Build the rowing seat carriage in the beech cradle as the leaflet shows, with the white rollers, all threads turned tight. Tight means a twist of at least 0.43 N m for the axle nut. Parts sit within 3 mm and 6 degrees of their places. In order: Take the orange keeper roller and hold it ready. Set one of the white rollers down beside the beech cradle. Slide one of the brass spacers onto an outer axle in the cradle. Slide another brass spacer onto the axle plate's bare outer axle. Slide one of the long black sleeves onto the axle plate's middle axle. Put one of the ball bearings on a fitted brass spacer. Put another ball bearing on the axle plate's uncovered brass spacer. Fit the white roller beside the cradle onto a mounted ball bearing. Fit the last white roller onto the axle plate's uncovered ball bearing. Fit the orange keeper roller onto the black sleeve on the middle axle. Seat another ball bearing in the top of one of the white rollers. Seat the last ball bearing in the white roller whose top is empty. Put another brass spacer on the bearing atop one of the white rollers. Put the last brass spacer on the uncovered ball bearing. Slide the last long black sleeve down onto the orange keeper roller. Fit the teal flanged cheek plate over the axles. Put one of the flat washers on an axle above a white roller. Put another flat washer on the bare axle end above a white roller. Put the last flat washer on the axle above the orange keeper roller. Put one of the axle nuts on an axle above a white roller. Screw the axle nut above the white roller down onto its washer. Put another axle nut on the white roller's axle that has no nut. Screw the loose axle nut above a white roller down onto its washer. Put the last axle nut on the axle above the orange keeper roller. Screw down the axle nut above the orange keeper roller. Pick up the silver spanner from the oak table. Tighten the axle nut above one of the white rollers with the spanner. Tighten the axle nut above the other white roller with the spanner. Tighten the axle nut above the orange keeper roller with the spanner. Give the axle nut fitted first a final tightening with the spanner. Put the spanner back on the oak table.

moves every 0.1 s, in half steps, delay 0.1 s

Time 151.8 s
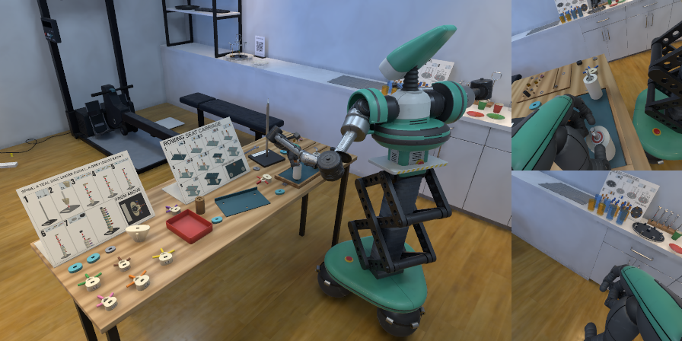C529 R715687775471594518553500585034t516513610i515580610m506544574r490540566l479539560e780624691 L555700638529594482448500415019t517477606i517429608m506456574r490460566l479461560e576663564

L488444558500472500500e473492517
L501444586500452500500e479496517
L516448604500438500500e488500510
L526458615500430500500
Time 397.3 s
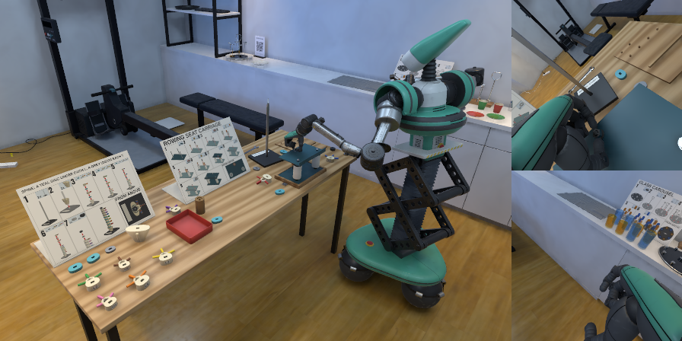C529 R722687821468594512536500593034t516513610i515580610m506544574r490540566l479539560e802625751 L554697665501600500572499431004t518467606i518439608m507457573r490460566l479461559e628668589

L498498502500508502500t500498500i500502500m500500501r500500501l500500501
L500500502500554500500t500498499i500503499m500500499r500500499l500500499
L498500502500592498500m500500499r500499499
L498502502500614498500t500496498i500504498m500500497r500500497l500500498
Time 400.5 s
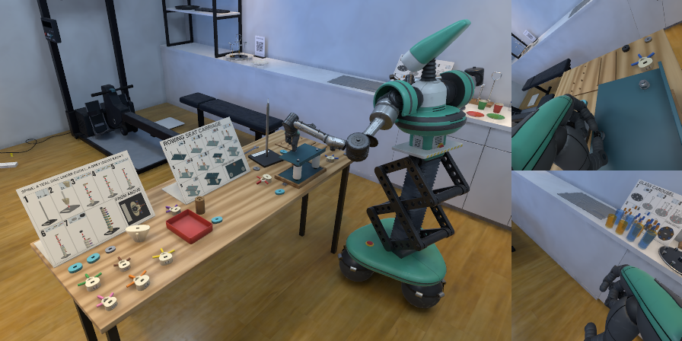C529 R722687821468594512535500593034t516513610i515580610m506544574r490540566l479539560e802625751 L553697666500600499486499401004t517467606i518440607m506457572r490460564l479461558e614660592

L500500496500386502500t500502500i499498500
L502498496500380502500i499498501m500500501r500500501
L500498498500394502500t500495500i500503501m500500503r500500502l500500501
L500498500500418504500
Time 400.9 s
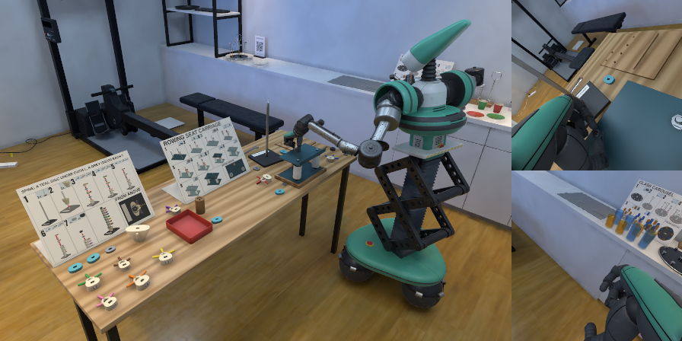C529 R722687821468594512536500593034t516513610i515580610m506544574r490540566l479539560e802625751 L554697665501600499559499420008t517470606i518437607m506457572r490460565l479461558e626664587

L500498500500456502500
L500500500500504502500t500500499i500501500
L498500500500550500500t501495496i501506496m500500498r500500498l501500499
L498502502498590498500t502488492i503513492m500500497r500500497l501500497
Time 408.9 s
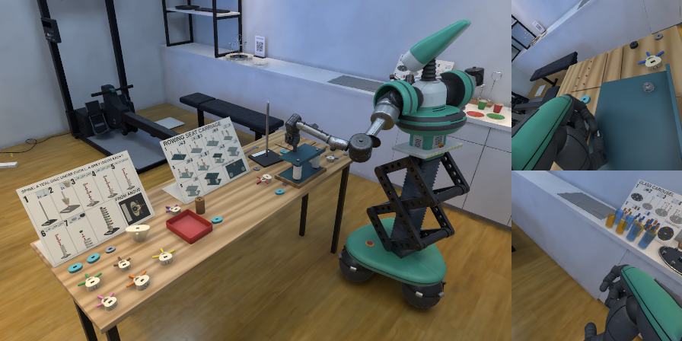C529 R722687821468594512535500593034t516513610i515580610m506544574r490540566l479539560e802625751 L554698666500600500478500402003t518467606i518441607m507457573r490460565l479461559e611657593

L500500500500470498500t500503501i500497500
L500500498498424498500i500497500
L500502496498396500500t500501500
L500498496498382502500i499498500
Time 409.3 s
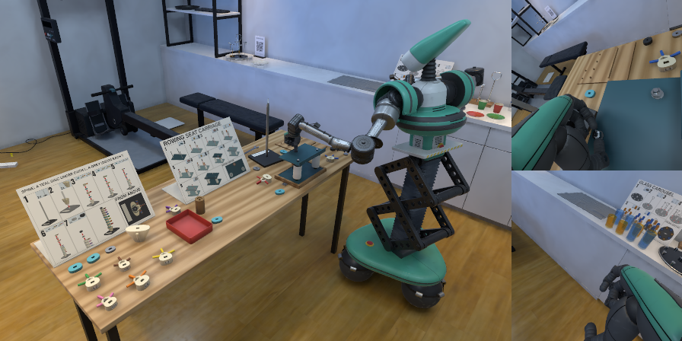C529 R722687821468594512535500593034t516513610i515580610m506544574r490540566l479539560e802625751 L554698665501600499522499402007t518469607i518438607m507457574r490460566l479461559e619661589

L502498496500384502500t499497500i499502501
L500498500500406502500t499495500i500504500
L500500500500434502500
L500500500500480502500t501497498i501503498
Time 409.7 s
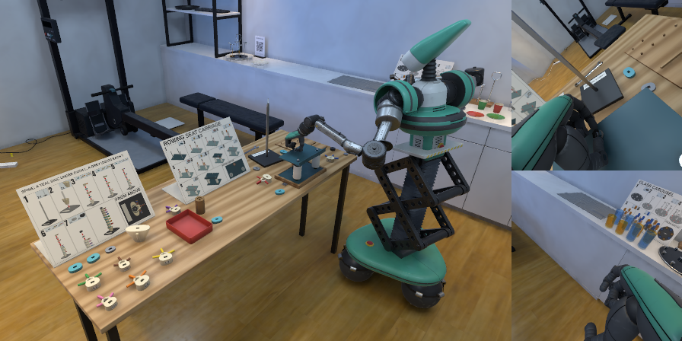C529 R722687821468594512536500593034t516513610i515580610m506544574r490540566l479539560e802625751 L554697665501600500575499434003t517467606i518439608m507457574r490460566l479461559e626663586

L500500500500526502500t502490495i502509495m500500497r500500498l500500498
L500502500500570500500t502483490i503515491r500500497
L500500502500600498500t502482489i503516490m500500497l501500497
L500500504500616498500t502482490m500500497r500500497
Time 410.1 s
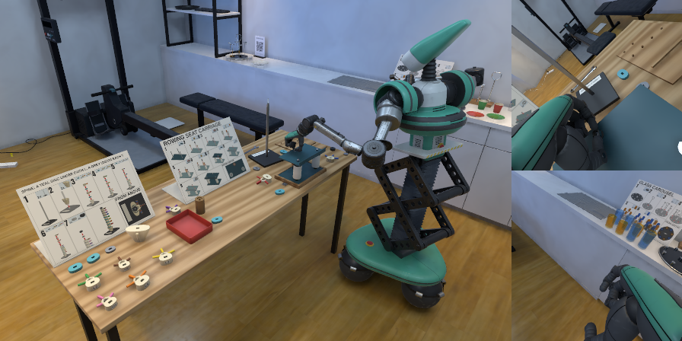C529 R722687821468594512535500593034t516513610i515580610m506544574r490540566l479539560e802625751 L554698665501600499547499412001t516465606i519440607m507456571r490460563l479461557e624661587

L500500504502620500500t504486492i502514492
L500498504502600500500t502494497i501506497m500500499r500500499
L500498504502572500500t501500500i501499500m500500502r500500502l499500501
L500500502500524500500t500501500i501498500r500500502
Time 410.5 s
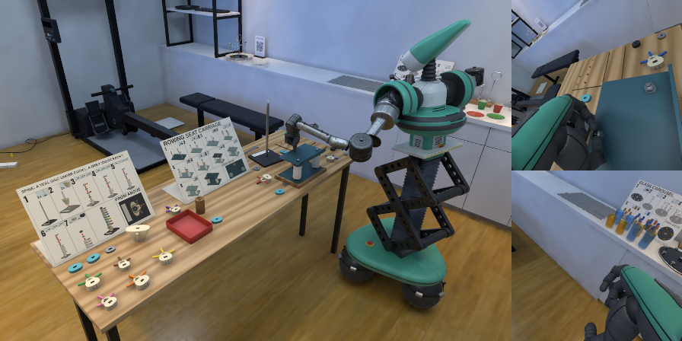C529 R722687821468594512535500593034t516513610i515580610m506544574r490540566l479539560e802625751 L553697666500600500479500402001t516465606i519441607m507456569r491460562l479461556e611656593

L500500500500478500500t500502501i500497500
L502502498498432500500t500502500i500496500e547514470
L502502496498398500500
L502500496498382502500
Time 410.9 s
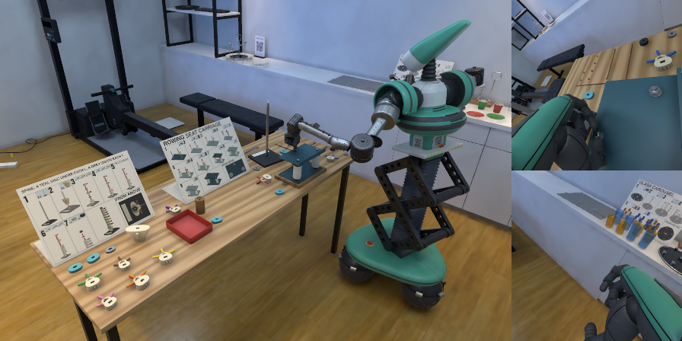C529 R722687821468594512536500593034t516513610i515580610m506544574r490540566l479539560e802625751 L554698665501600499518499402006t516468607i519437607m507456571r491460563l478461557e618658588

L500498498500382502500i499500501m500500503r500500503l501500503e562540488
L500496500502400502500t501496500i499504501
L500498500502426502500i499504501
L500498500500470502500t501498500i499502500
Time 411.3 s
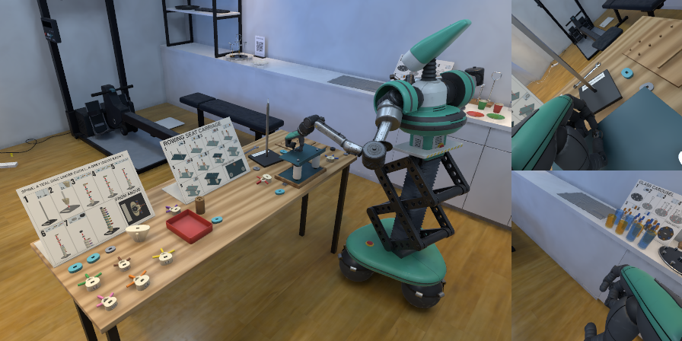C529 R722687821468594512536500593034t516513610i515580610m506544574r490540566l479539560e802625751 L554698665501600500577500436002t517466606i518440608m507456574r491460566l479461560e627665587

L498500500498516502500t501496497i500504497m500500499r500500499l500500499
L498500500498564500500t502489493i502510493m500500497r500500497l500500497e484488501
L498500502500600498500t502483489i503515490
L498500504502618498500t502484491i503514492m500500497r500500497l501500497
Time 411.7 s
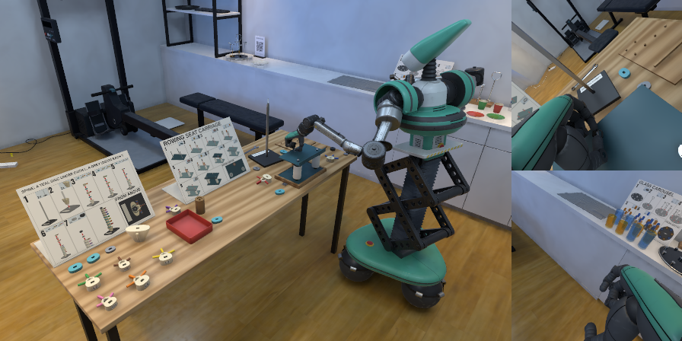C529 R722687821468594512535500594034t516513610i515580610m506544574r490540566l479539560e802624751 L554698665501600499549499413001t518465606i519440607m507456571r491460564l479461557e624663587

L500500504502622500500t501485492i502514493m500500497
L502498504502604500500t501493497i500506497m500500499l500500499
L502498504502576500500t500501500i499500500m500500502r500500501l499500501
L502498502502528500500t501502500i497498500
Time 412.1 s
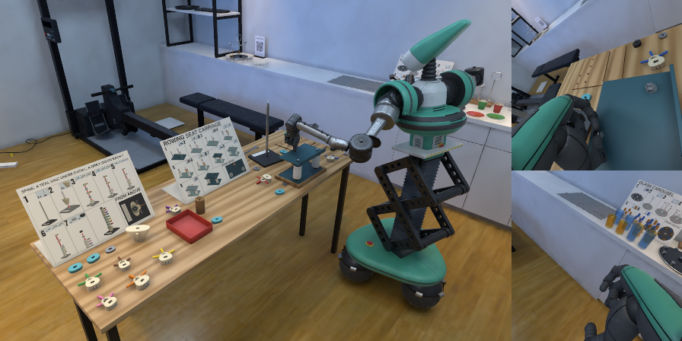C529 R722687821468594512535500594034t516513610i515580610m506544574r490540566l479539560e802624751 L554698666500600500480500402001t518465606i520441607m507456570r491460562l479461556e611657593

L500500500500482500500t500502500i499497500
L500502498498436500500t500502501i499496500r500500501
L502502496498402500500t500502501
L502500496498384502500
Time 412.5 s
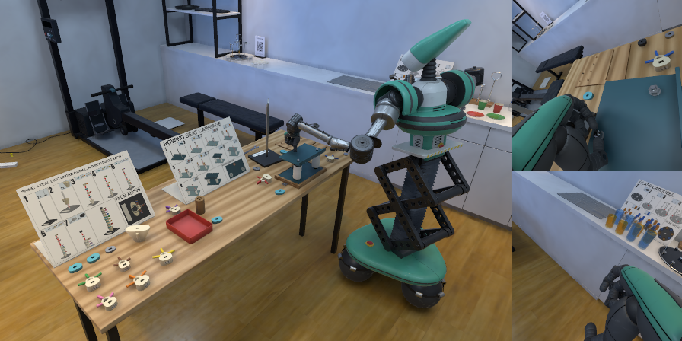C529 R722687821468594512536500593034t516513610i515580610m506544574r490540566l479539560e802624751 L554698665501600499515499401006t518468607i518437607m507456572r491460564l478461557e618661590

L502498498498380502500t500500499i499500501m500500503r499500502l501500503
L500496500500396502500t500496499i500504501
L500498500502422504500e520510495
L498500500500466502500t500499500i500501500
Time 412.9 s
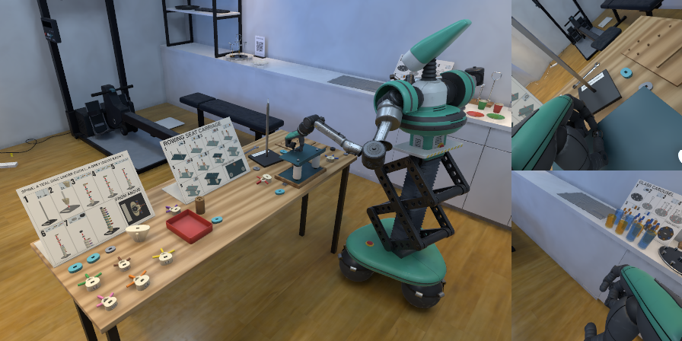C529 R722687821468594512536500593034t516513610i515580610m506544574r490540566l479539560e802625751 L554697665501600500577500436003t518466606i518440608m507457574r490460566l479461560e627664587

L500500500500514500500t500497498i500502498m500500499r500499499l500500499
L498500500500558500500i501502498m500500497r500499498l500500498
L500502502500592500500t500496499l500500497
L498500502500612500500t500497499i500502499r500500498
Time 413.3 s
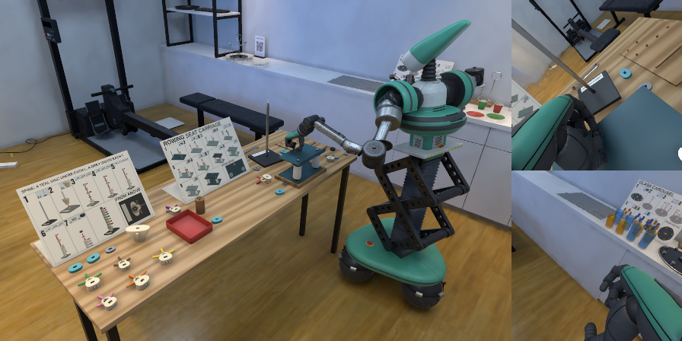C529 R722687821468594512536500593034t516513610i515580610m506544574r490540566l479539560e802625751 L554698665500600499553499415001t518465605i519440607m507456572r490459564l479461558e624661586

L498500504502622500500t500496499i500503499m500500498r500500498
L498500504502608500500t500498499i500502499m500500499r500500499
L500498504502582498500t500500499i501500500m500500501r500500501l500500501
Lt500501500i500499500
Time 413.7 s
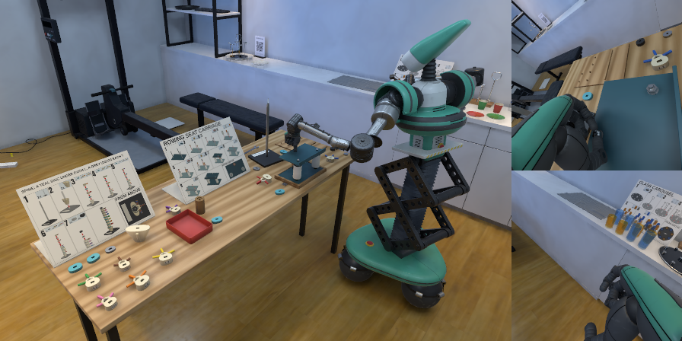C529 R722687821468594512535500593034t516513610i515580610m506544574r490540566l479539560e802625751 L554698666500600499482499402002t518465606i519441607m507456571r490460563l478461557e612656592

L500500500500494500500t500502500i500497500m500500501
L500500498500446500500t500502501
L500502498500406500500t500502501i500497500
L500500496498386500500t500501500
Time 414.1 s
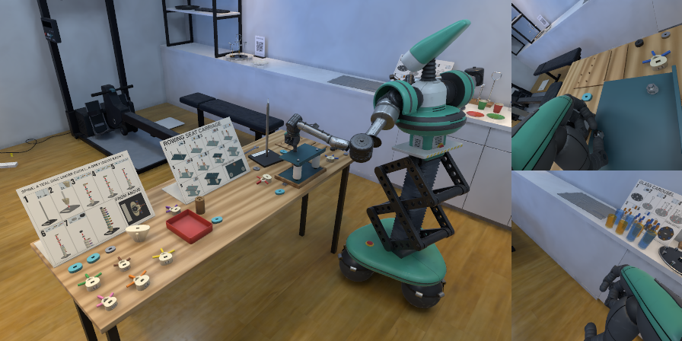C529 R722687821468594512536500593034t516513610i515580610m506544574r490540566l479539560e802625751 L553698666500600499502499400005t518467606i519438607m507456572r490460564l478461558e614658591

L502498496498382502500t500501500e563526478
L502498500500394502500t499500500i500504501m499500502r500500502l501500502e548536496
L500498502502418502500i500504501
L500500500500456502500i500504501
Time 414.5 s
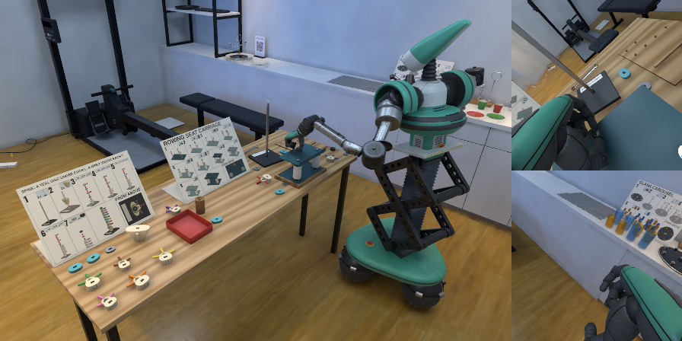C529 R722687821468594512536500593034t516513610i515580610m506544574r490540566l479539560e802625751 L554698665501600500575500434005t517468606i519440608m506457573r490460566l479461559e627665587

L500500500498504502500t501495498i500502498
L500500500498550500500t501499500i500502500
L498500500500590498500t501498499i500503499
L498500502502614498500t501493497i502509496m500500498r500500498l500500498
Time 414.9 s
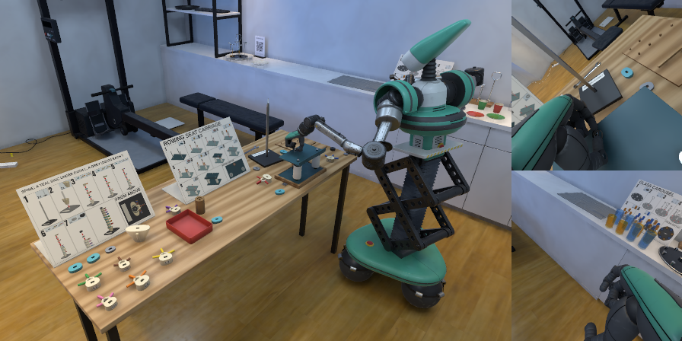C529 R722687821468594512535500593034t516513610i515580610m506544574r490540566l479539560e802625751 L554698665500600499563499422002t518466606i518440608m506457574r490460566l479461560e627664587

L500500502502622500500t501486493i503515491m500500497r500500497
L500500502502612500500t500492496i501509495m500500499r500500499l500500499
L500498502502586500500t501500500i499500500m500500501r500500501l500500501
L500498502502544500500t501501500i500498500m500500502r500500502l500500502
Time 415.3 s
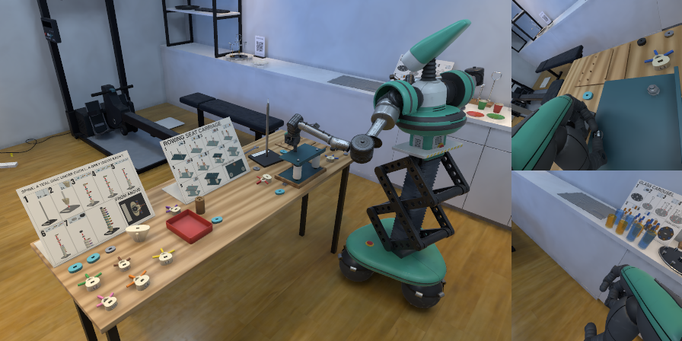C529 R722687821468594512535500593034t516513610i515580610m506544574r490540566l479539560e802625751 L554698666500600499488499401002t517466606i518441608m506457572r490460564l479461558e615659591

L500500500500496498500t501502500i500497500
L500500498500450498500t500503501i500497500
L502500498498410500500t500504501i500497500
L502500496498388502500t500502500i500497500
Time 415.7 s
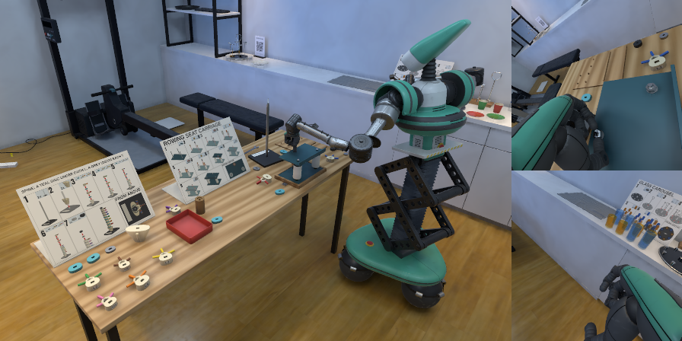C529 R722687821468594512535500593034t516513610i515580610m506544574r490540566l479539560e802625751 L553698666501600500500500400006t518469606i518438608m506457573r490460566l478461560e614659592

L502498496500380502500m500500501
L500498498502398502500i499499500
L498498502502442502500
L498498502500480502500t499500500
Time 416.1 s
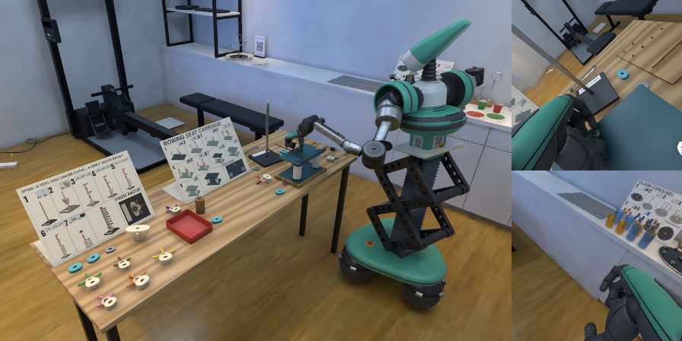C529 R722687821468594512536500593034t516513610i515580610m506544574r490540566l479539560e802625751 L554698665500600500569500428009t518470606i518436608m506457574r490460566l478461560e627663587

L500500500
hold
L502500498498494500500t500496500i500504500
L502500498498474500500t500495500i500505500
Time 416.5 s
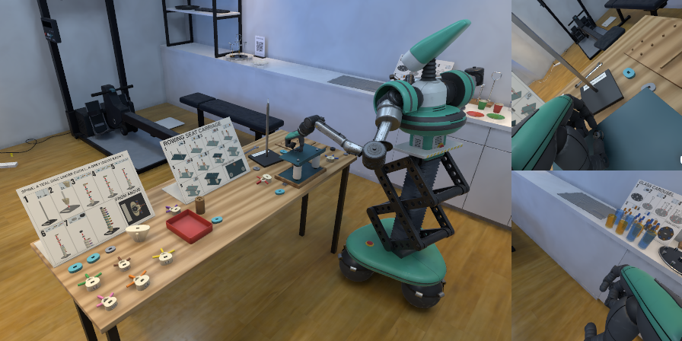C529 R722687821468594512535500593034t516513610i515580610m506544574r490540566l479539560e802625751 L554698665500600500571500430008t517470606i518436608m506457574r490460566l478461560e627664587

L500500498500472500500
L500500500500502500500i500503500
L500500500498544500500t500501499i500502499
L500500502500584498500t501494496i502509495m500500498r500500498l501500498
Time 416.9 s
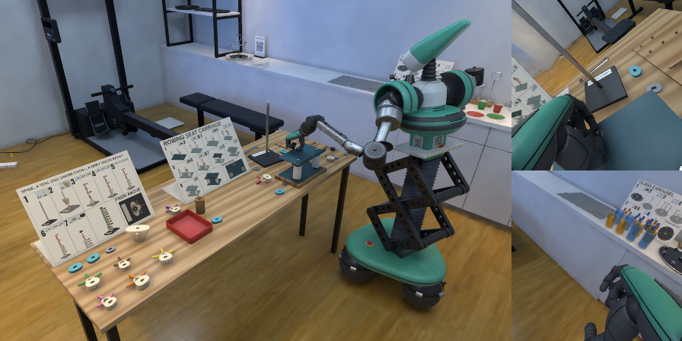C529 R722687821468594512535500593034t516513610i515580610m506544574r490540566l479539560e802625751 L554698665500600499570499428003t517466606i518440608m506457574r490460566l478461560e627663587

L500500502500608498500t502487492i503515490m500500497r500500497
L500498502502618498500t502485492i504517490m500500497l501500497
L500498502504614498500t501490495i501511494r500500499l500500499
L500498502504590500500t501498499i499504498m500500501r500500501l500500501
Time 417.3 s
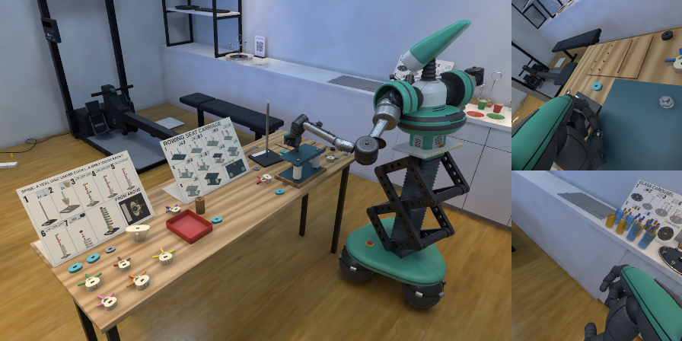C529 R722687821468594512535500593034t516513610i515580610m506544574r490540566l479539560e802625751 L554698665501600499499499400002t517466606i518440608m506457571r490460563l479461557e615658590

L500498502502554502500t500501500i500499500m500500502r500500502
L500498500500506500500t500502501i500498500
L500500498498460500500t499503500i499497500e525504481
L500502496498416500500i500497500
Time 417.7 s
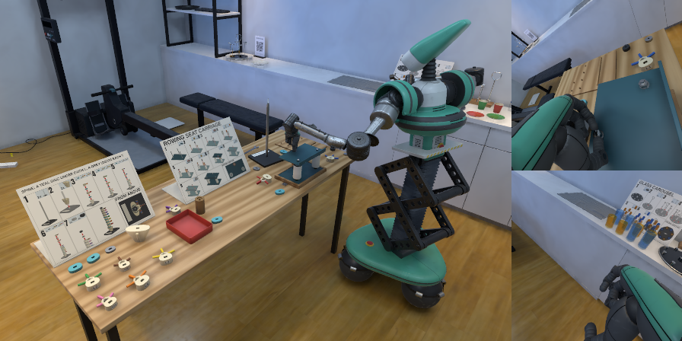C529 R722687821468594512535500593034t516513610i515580610m506544574r490540566l479539560e802625751 L554698666500600499488499401005t518468606i518439608m506457573r490460565l479461559e613657592

L500500496498390502500i500497500
L502498496500382502500t500501500i500498500m500500501l500500501e569528474
L502498498500388502500t500497501i500504500r500500501e556544494
L500498500500410502500t500496501i500505500m500500501
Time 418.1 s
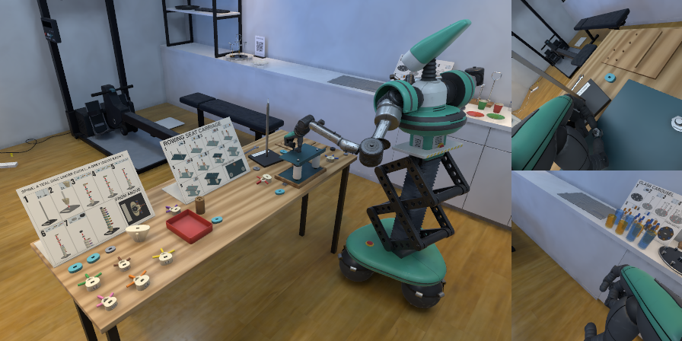C529 R722687821468594512536500593034t516513610i515580610m506544574r490540566l479539560e802625751 L554698665501600499561499421007t517469606i518437608m506457573r490460565l479461559e626663587

L498498502500442502500i500505500
L498498502500490502500t500501499i500501499
L500500500500534502500t501495496i501506496m500500499r500500499l500500499
L500502500500578500500t502487492i503512492m500500497r500500497l501500497
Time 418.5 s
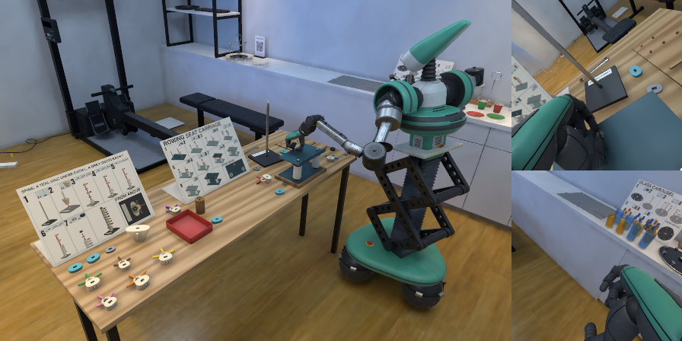C529 R722687821468594512536500593034t516513610i515580610m506544574r490540566l479539560e802625751 L554698665500600500575500434004t517467606i518440608m506457574r490460566l478461560e627665587

L500502502500608498500t503482490i504517489
L500500502502622498500t501484492m500500497r500500497
L500500504502618498500t501489495i502513493
L500498504502594500500t499497499i501504498m500500501r500500501
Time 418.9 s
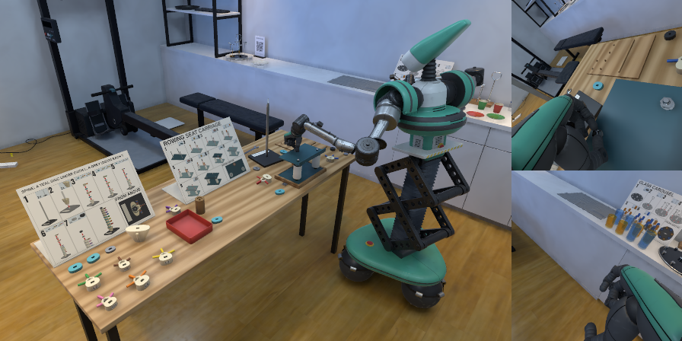C529 R722687821468594512535500593034t516513610i515580610m506544574r490540566l479539560e802625751 L554698665500600499501499400001t519464605i519440608m506457570r490460562l479461557e616659591

L500500502502558500500t500501500i500499500l500500501
L502500500500510500500t500502501i499497500
L500500500500464500500t500503500i500496500
L500502498498420500500i500497500
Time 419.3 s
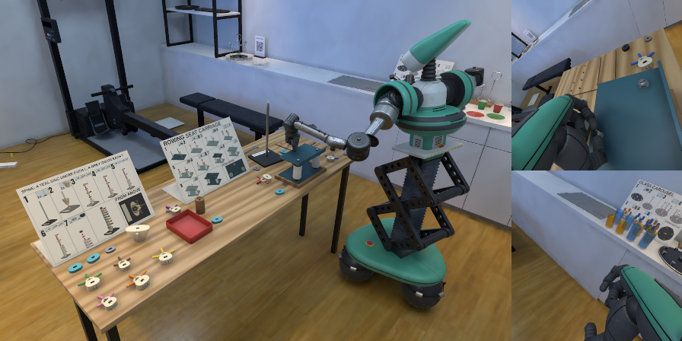C529 R722687821468594512535500593034t516513610i515580610m506544574r490540566l479539560e802625751 L554698666500600499482499402003t519466605i520439608m506457571r490460564l479461557e611657593

L500502496498392500500i499498500
L502498496500382502500
L502498498500386502500t499498501i499502500m500500503r500500502l500500502
L500498498500408502500t499496501i499505500
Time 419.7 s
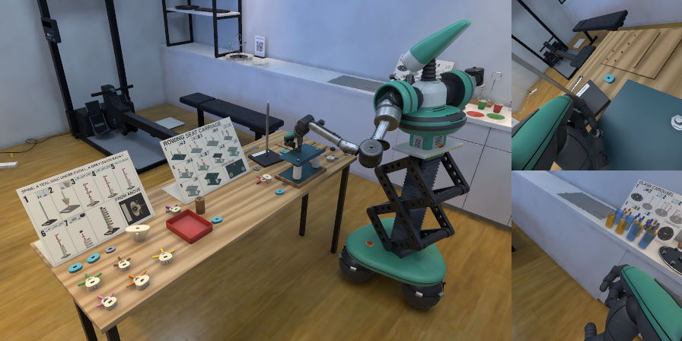C529 R722687821468594512536500593034t516513610i515580610m506544574r490540566l479539560e802625751 L554698665501600499560499420006t518468605i519437608m506457572r490460564l479461558e626663587

L498498500500438502500
L498500500500484502500t500497498i500503498m500499500
L500502500500530500500t501491495i502508495m500500497r500500497l500500498
L500502500500574500500t501492496i501506496
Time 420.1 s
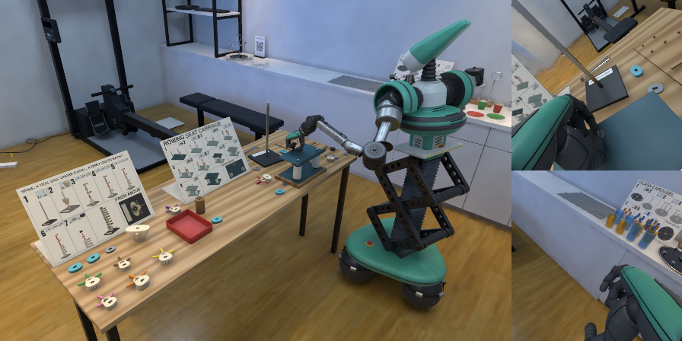C529 R722687821468594512535500593034t516513610i515580610m506544574r490540566l479539560e802625751 L554698665500600499573499431001t518465605i518440607m506457573r490460565l479461559e627664587

L500500502500602500500i502508496m500500497r500500497l501500497
L500500504500616498500t501492496m500500497r500500497l501499498
L502500504502618498500t501493497l501500498
L502500504502598500500t500497499i500503499m500501500r499500500l499500500
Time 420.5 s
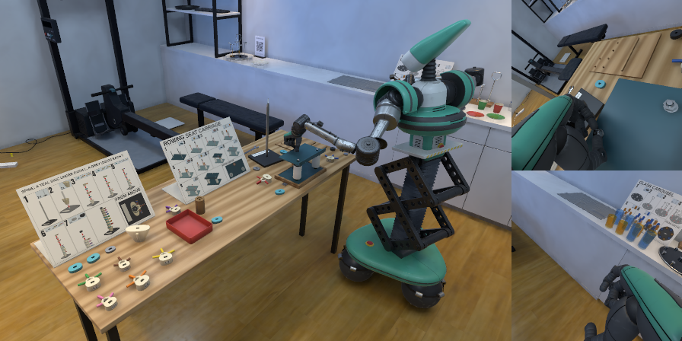C529 R722687821468594512535500593034t516513610i515580610m506544574r490540566l479539560e802625751 L553698665500600499505499400001t518464605i519440607m506457569r490460561l479460556e616658590

L502500504502568500500t501500500i499499500m500500502r500500502l500500502
L502500502500520500500t500501500i499498500l500500502
L500500500500474500500t500502500i499497500
L500500498498428500500t500502501i499497500e551516468
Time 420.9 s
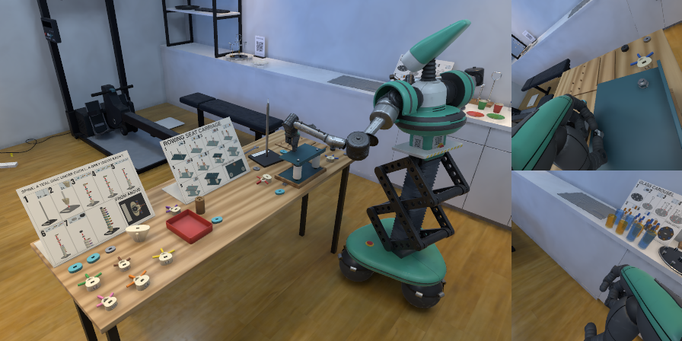C529 R722687821468594512535500593034t516513610i515580610m506544574r490540566l479539560e802625751 L554698666500600499485499401003t518466606i518439607m506457571r490460563l479460558e612657592

L500500496498396502500
L502500496498382502500t501502501i500499500
L502498498500382504500t500499500i500501501m500500503r500500503l500500502e564540488
L500496500502402504500t500497500i501504501
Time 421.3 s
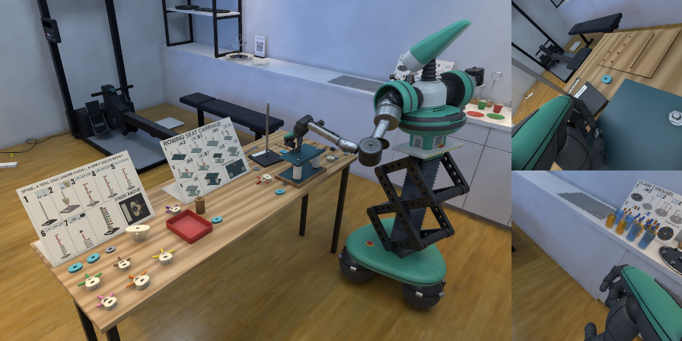C529 R722687821468594512536500593034t516513610i515580610m506544574r490540566l479539560e802625751 L554698665501600498557498418006t518468607i518437607m506457572r490460564l479461558e625662586

L498496500502430504500
L498500500500476502500t500499499i500502499
L500500500500520500500t501493496i501506496m500500498r500500498l501500499
L500500500498568498500t501487493i502511493m500500497r500500497l501500497
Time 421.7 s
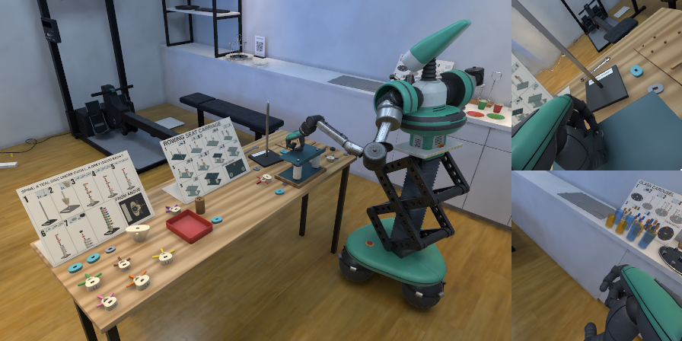C529 R722687821468594512535500593034t516513610i515580610m506544574r490540566l479539560e802625751 L554698665500600500574500433001t518465606i518440607m506457574r490460566l479461559e628665587

L500500502500602498500t502483491i503515491m500500497
L500500504502618500500t502485491m500500497r500500497
L500500504502620500500t501487493i502513493l500500498
L500498504502602500500t500494497i501506497m500500499r500500499l500500499
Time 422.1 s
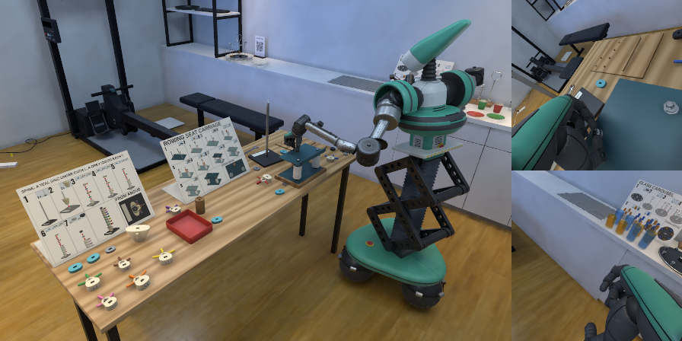C529 R722687821468594512535500594034t516513610i515580610m506544574r490540566l479539560e802625751 L554698665500600499507499400000t518464606i518440607m506457570r490460562l479460556e617659590

L500498504502572500500t500501500i501500500m500500502r500500502l500500501
L502498502502524500500t500501500i500498500r500500502
L502500500500478500500t500502501i500497500
L500502498498432500500t500502500i499497500
